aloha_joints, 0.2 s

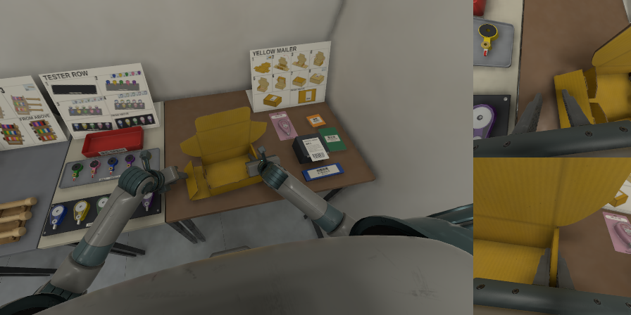R joints 0 25 -33 112 -9 -56 40, 565 -182 21, 77 8 -64, 10 -99 0, 9. L joints 8 28 -32 122 24 -82 53, 500 145 51, 41 -26 -87, 10 -94 32, 46. Torso joints 902. Base. Head -12 58. Camera 115 -14 763, 52 -11 -85, -21 -98 0
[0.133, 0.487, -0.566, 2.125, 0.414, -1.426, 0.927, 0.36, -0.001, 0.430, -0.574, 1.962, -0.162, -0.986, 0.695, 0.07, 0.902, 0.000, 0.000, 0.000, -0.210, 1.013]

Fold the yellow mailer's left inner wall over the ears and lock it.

[0.116, 0.474, -0.548, 2.157, 0.409, -1.392, 0.946, 0.36, -0.054, 0.388, -0.544, 1.886, -0.301, -0.842, 0.766, 0.03, 0.900, 0.000, 0.000, 0.000, -0.210, 1.012]
